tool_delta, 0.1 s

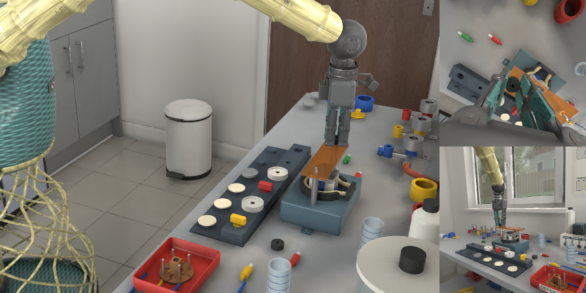R 280 587 1245, 1 100 0, -12 1 -99, 24. Camera 747, 0 45 90, 100 -1 0

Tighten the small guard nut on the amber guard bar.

R500500499500500553493
